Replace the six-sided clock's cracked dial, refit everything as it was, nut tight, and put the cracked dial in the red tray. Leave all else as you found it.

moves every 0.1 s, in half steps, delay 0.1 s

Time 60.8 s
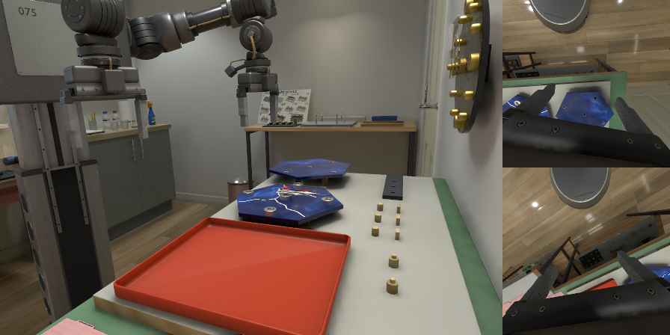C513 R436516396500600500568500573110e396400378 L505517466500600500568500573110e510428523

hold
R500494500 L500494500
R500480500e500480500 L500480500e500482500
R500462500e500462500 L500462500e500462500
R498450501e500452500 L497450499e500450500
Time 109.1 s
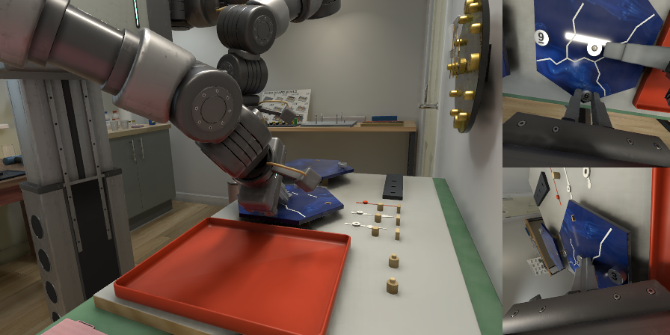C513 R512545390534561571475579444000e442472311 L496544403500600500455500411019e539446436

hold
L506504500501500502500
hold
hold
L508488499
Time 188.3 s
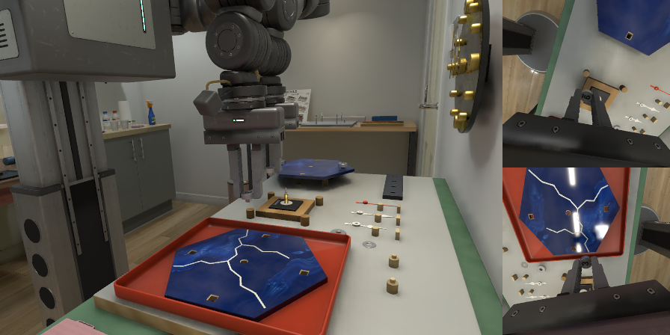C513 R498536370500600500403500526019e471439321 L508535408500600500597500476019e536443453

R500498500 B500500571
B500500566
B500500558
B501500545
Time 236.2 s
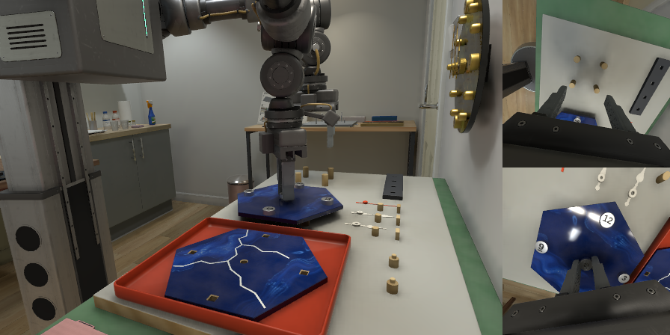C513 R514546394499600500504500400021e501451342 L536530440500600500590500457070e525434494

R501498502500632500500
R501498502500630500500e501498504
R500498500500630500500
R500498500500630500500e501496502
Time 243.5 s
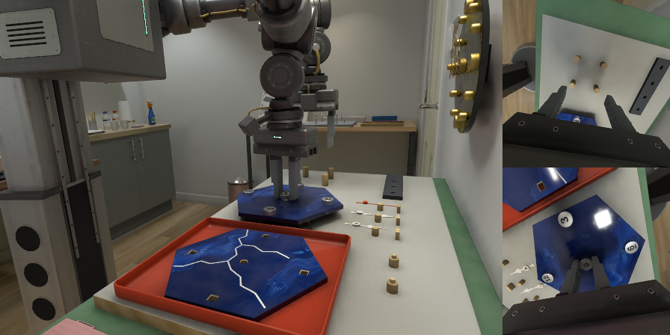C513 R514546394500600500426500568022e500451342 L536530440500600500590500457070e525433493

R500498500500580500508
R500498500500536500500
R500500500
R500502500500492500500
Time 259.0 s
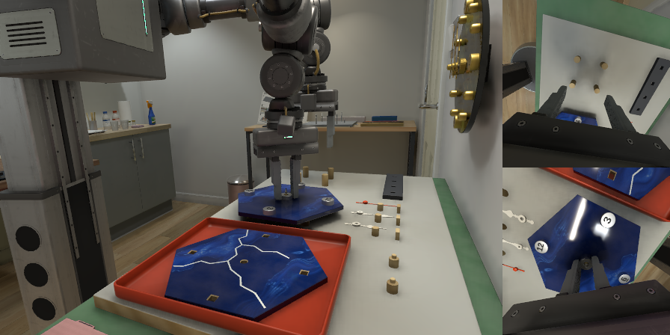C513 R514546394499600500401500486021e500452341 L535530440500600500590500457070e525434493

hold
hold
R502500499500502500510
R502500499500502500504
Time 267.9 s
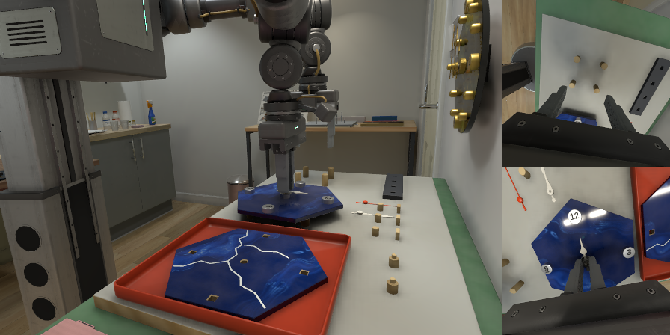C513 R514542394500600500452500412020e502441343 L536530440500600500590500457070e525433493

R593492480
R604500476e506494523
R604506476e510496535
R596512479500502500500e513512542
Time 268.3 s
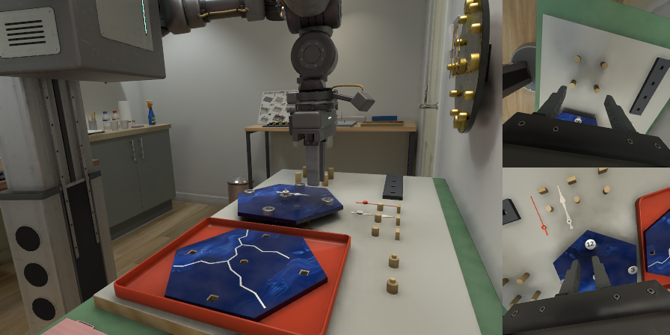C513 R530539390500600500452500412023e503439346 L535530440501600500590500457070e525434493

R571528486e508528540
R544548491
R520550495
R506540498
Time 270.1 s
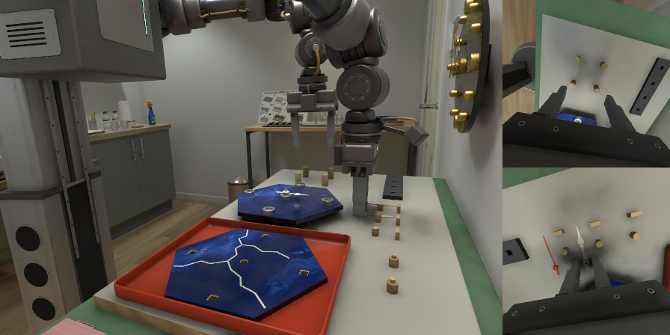C513 R546553386500600500456500410023e504449356 L536530440500600500590500457070e525434493

R500498500500500500477
hold
hold
hold
hold
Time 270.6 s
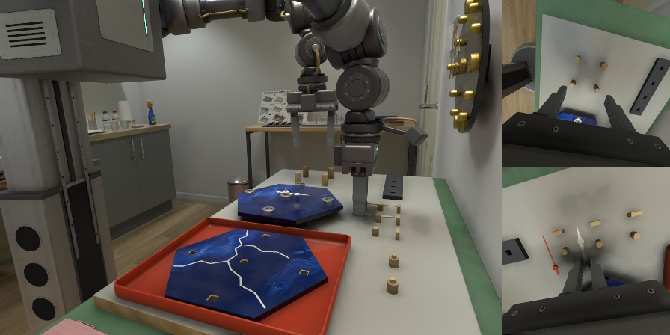C513 R546553386500600500456500410011e504449356 L536530440500600500590500457070e525434493

hold
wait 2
R500486500
R500468500
R494444502
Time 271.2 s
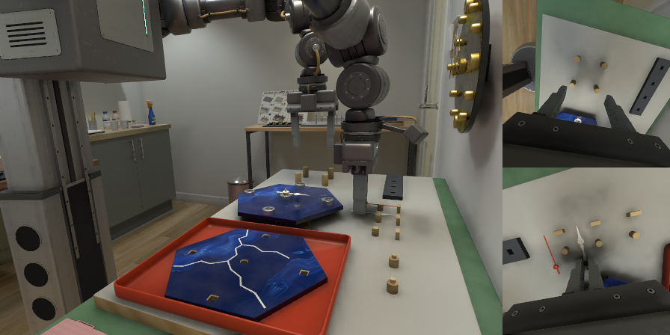C513 R546551386500600500456500410009e504449356 L536530440500600500590500457070e525434493

R480432505
R450444515500502500500
R419470524498504501500
R399490531500504500500e494486470 Le500498500
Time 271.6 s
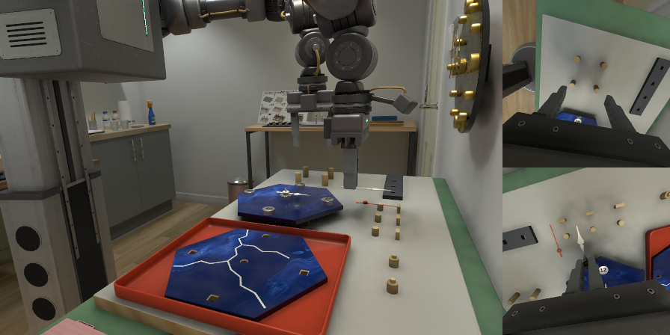C513 R540540389500600500455500411009e504440351 L536530440500600500590500457070e525434493

R395496533501504502500
R399500531501504502500
R408504528501504502500
R433504521
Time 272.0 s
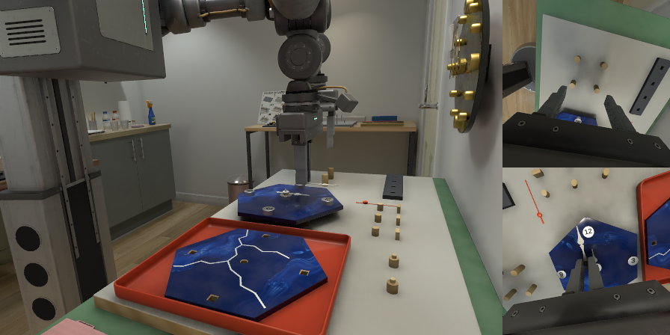C513 R520539395500600500453500412009e503439346 L535530440500600500590500457070e525433493

R458506513
R481506507
hold
hold
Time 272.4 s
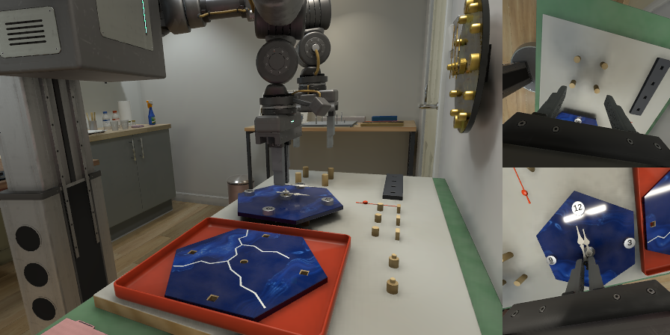C513 R512540398500600500452500412009e502441346 L536530440500600500590500457070e525433493

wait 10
R499500498500502500500
R502500493
R505500490
R506500487
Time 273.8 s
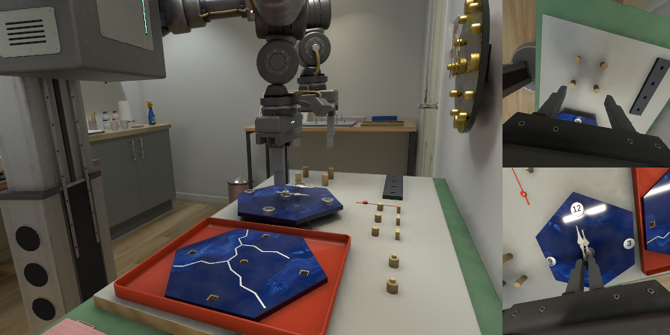C513 R512540397500600500451500413009e502441345 L536530440500600500590500457070e525433493

R504500488
R503500490
R502500495
R503502497
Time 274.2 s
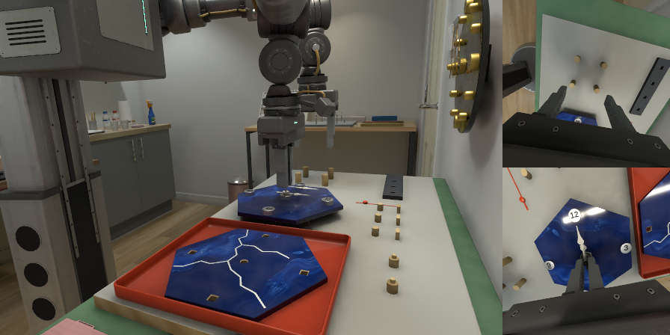C513 R513541395500600500451500413009e502441343 L536530440500600500590500457070e525433493

hold
R500506500
R498508501
R498512501
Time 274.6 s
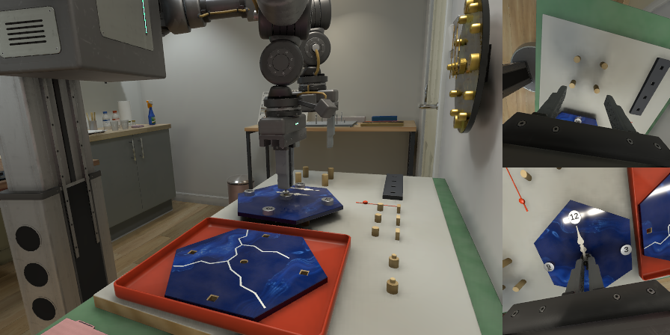C513 R514541394500600500451500413009e502441343 L536530440500600500590500457070e525433493

R500512500
hold
R500506500
hold
hold
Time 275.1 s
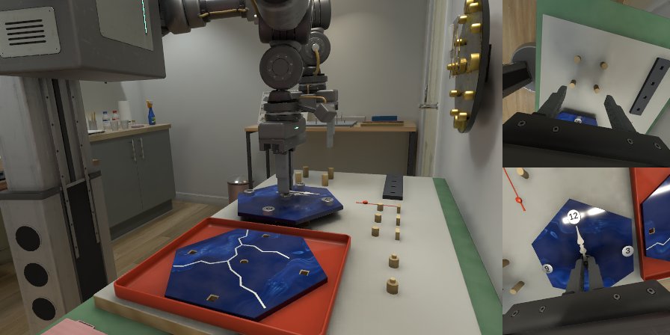C513 R514543394500600500451500413009e502443343 L535530440501600500590500457070e525433493

R500502500500500500512
R500498500
R504486501
R516472503
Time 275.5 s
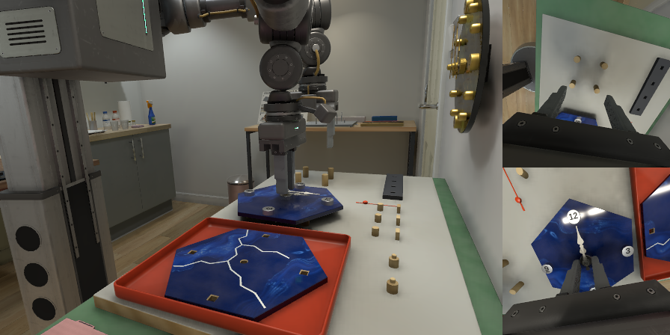C513 R514543394500600500451500413021e502443343 L536530440500600500590500457070e525433493

R549476508e507472521
R583488513e511484538
R609496515
R618500516
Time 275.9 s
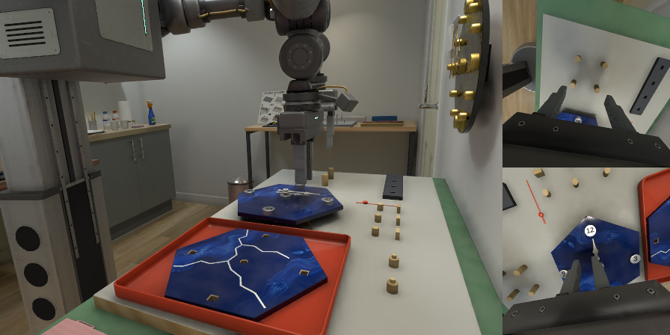C513 R525539396500600500451500413021e503439347 L535530440501600500590500457070e525434493

R618504516
R609510515
R584528511
R556546508
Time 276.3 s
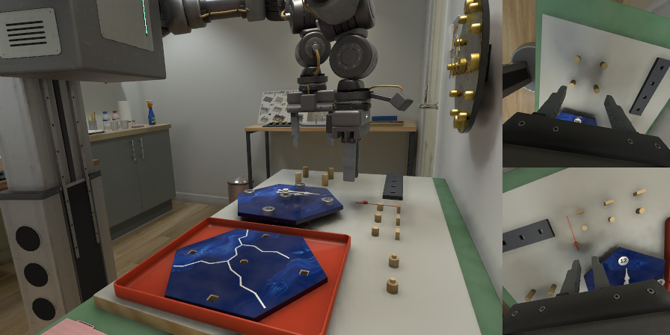C513 R548540398499600500451500413021e506441362 L536530440500600500590500457070e525433493

R529552505
R511544500
R502528499
hold
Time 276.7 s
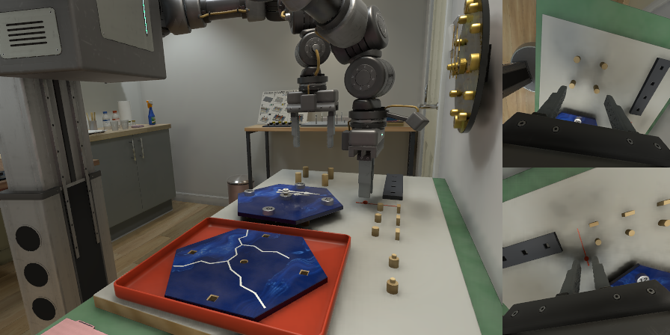C513 R553549399499600500451500413021e505450372 L536530440500600500590500457070e525433493

hold
hold
hold
R499504498500496500500
R499510498500494500500
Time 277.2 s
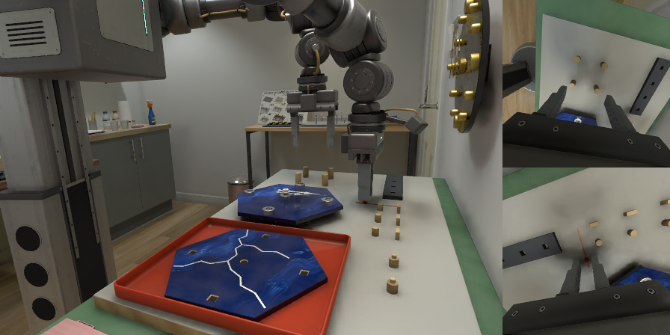C513 R553550399500600500451500413021e505451373 L536530440500600500590500457070e525434493

R497514499500494500500
R498514501
hold
hold
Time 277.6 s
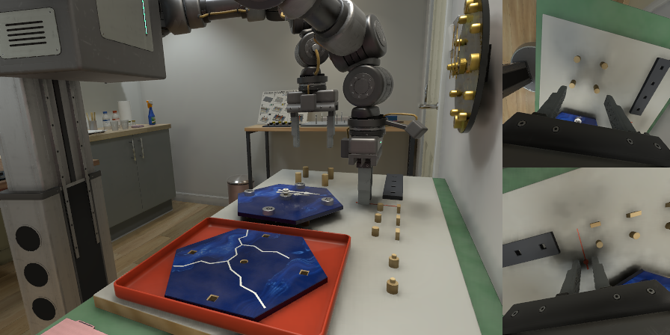C513 R553552399500600500454500411021e505452373 L536530440500600500590500457070e525434493

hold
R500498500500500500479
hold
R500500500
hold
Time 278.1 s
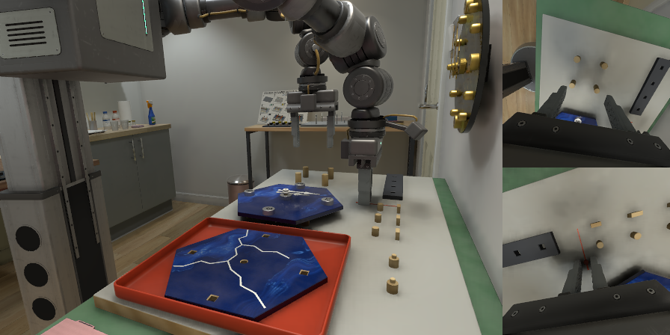C513 R553553399500600500454500411010e505453373 L536530440500600500590500457070e525434493

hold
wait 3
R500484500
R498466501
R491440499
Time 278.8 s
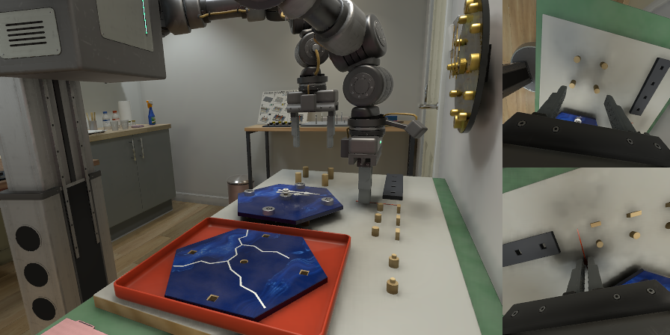C513 R553551399500600500454500411008e505452373 L536530440500600500590500457070e525434493

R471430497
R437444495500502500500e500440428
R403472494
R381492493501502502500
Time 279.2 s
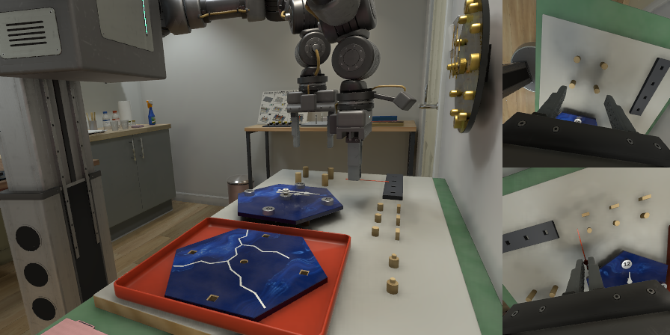C513 R545540399501600500454500411009e506442364 L536530440500600500590500457070e525434493

R379498494501504502500
R384502494
R392504495
R418506495
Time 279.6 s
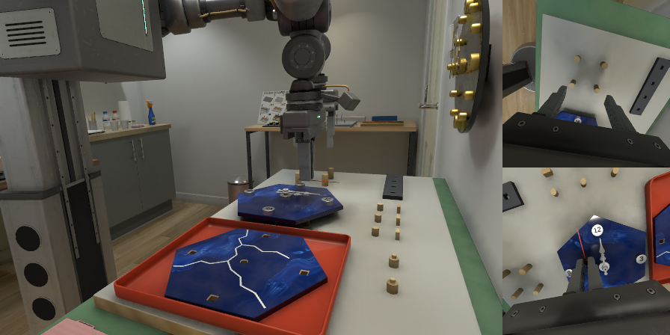C513 R521539398501600500452500412008e503440349 L536530440500600500590500457070e525434493

R448508497
R475506500
R492504501500502500500
hold
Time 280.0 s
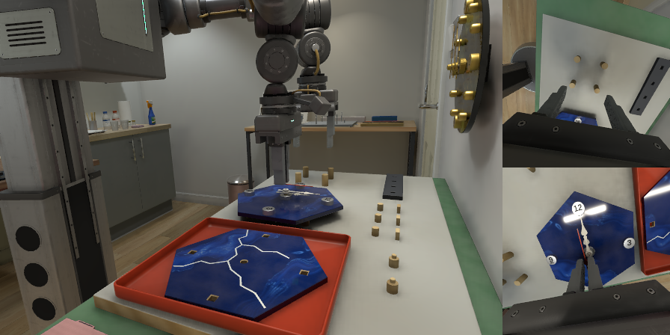C513 R512540397500600500452500412008e502441345 L536530440500600500590500457070e525434493

hold
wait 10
R499500498
R502500493
R502500489
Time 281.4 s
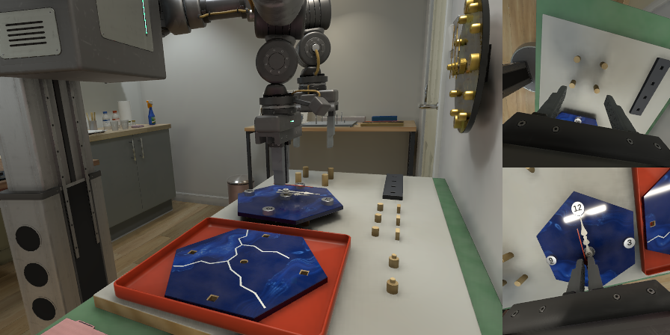C513 R512540397500600500451500413008e502441345 L536530440500600500590500457070e525434493

R504500488
R504502488
R504502492e499490496
R502500495e503492503
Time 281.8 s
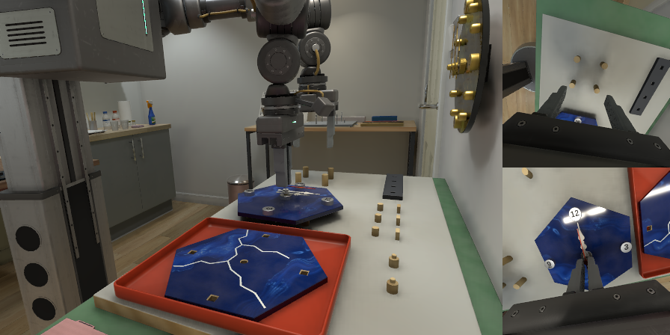C513 R513540395500600500451500413008e502441343 L536530440500600500590500457070e525434493

R501500497e500496500
R500502500e500502500
R500504500e500506500
R500510500
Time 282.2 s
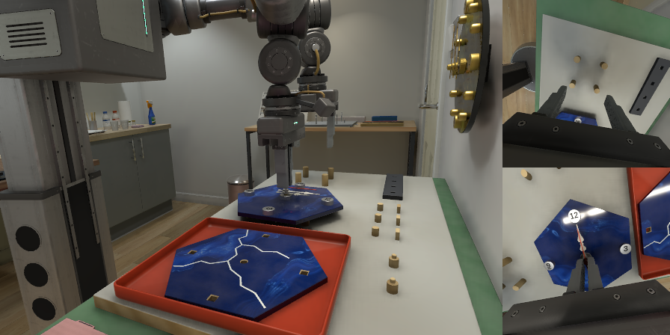C513 R513541394500600500451500413008e502440343 L536530440500600500590500457070e525434494

hold
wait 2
R500502500500500500513
R500498500
R498484501
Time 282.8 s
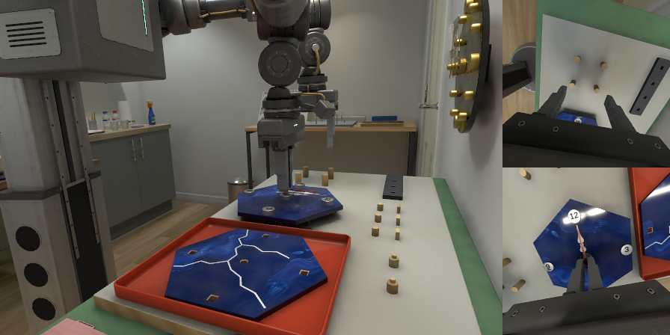C513 R513542394500600500451500413008e502441343 L535530440500600500590500457070e525434493

R494466496500500500525
R476454479
R454450459498500501517
R433452441
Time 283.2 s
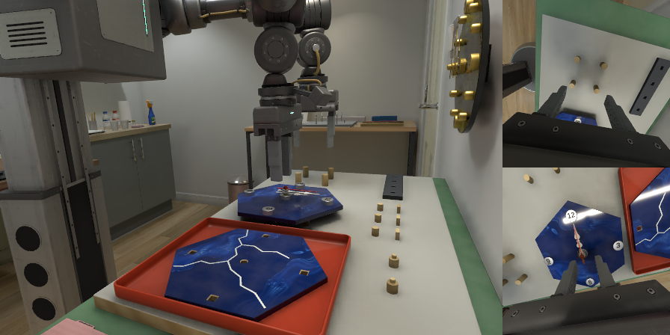C513 R510535392501600500451500413040e501438341 L536530440500600500590500457070e525434493

R423454432500500500518
R420458428e462462422
R424462435501500502506
R442472450
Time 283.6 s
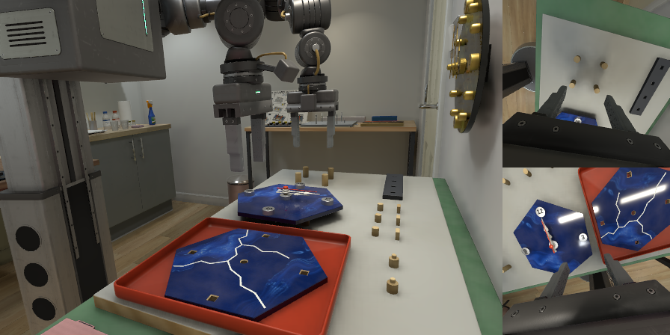C513 R495526379501600500451501413070e495430327 L536530440500600500590500457070e525434493

R462482469
R482490485
hold
R500500500
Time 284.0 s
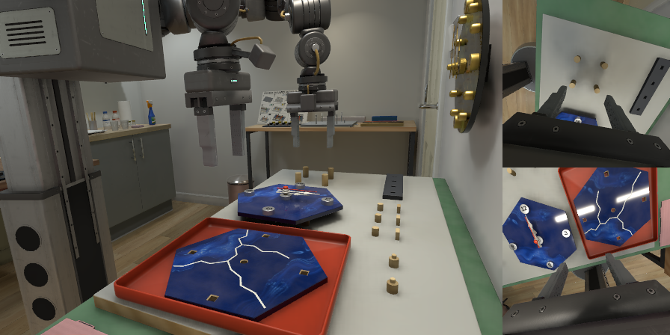C513 R488522373500600500451500413070e490427319 L535530440500600500590500457070e525434493

hold
hold
hold
hold
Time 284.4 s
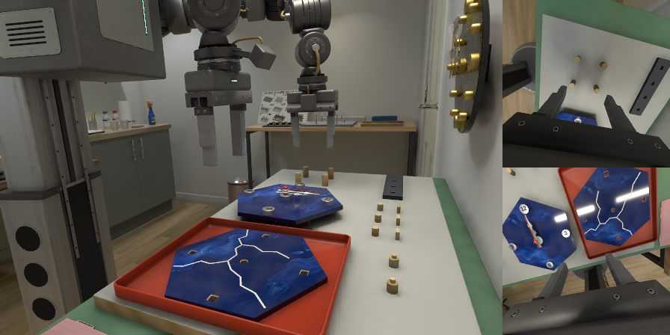C513 R488523373500600500451500413070e490427319 L536530440500600500590500457070e525433493

hold
hold
hold
hold
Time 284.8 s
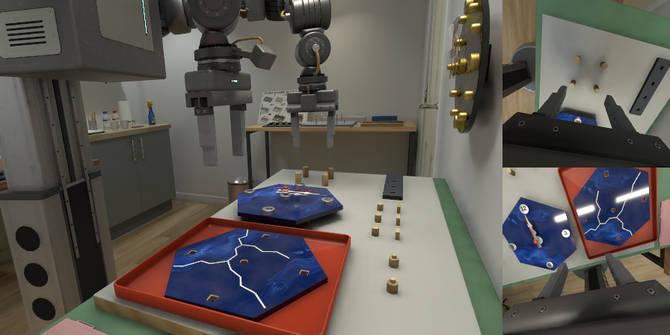C513 R488523374500600500451500413070e490427319 L536530440500600500590500457070e525433493

done
